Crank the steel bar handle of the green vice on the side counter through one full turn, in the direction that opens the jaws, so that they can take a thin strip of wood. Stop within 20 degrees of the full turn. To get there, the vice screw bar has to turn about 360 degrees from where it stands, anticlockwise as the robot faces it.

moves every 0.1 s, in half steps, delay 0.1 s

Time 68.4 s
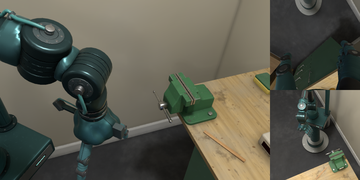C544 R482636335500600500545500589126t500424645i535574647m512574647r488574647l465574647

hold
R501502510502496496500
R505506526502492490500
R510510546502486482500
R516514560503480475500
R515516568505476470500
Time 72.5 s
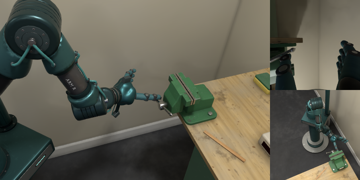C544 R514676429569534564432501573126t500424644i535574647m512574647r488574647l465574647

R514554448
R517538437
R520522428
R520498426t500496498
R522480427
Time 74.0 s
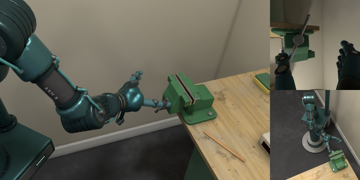C544 R518656412569534564432499574126t500416640i535574647m512574647r488574647l465574647

R477502572t500507503
R476522570t500509504
R477540560t500511505
R482550548t500512506
R486546532t500513506
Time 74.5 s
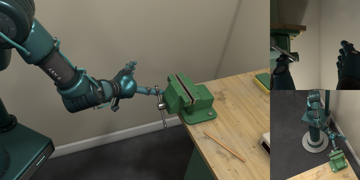C544 R513662427569534564432501574126t500418641i535574647m512574647r488574647l465574647

R491534517t500513506
R496520507t500511505
hold
hold
hold
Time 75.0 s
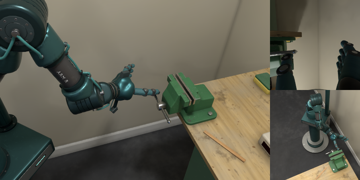C544 R512666430569534564432500573126t500429646i535574647m512574647r488574647l465574647

R487492495t500501501
R472480491500502500500t500499500
R452470485
R441466482t500496498
R444458482t500495498
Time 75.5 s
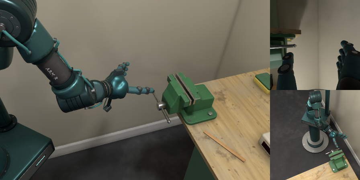C544 R503661427570534563433500574126t500428647i535574647m512574647r488574647l465574647

R451446486
R455440488
R458442488
R468454489
R478468494
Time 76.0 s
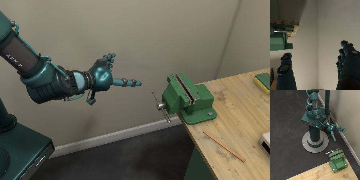C544 R492647423570534563433500574126t500424645i535574647m512574647r488574647l465574647

R489484497
hold
hold
hold
hold
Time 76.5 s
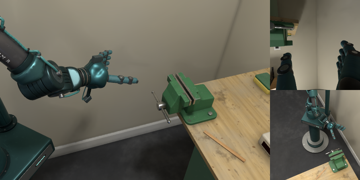C544 R491645423569534563433500574126t500424645i535574647m512574647r488574647l465574647

hold
hold
hold
hold
hold
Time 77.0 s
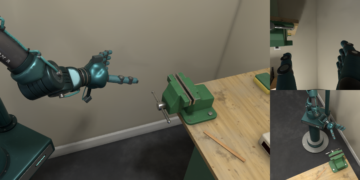C544 R491645423569534563433500574126t500424645i535574647m512574647r488574647l465574647

done
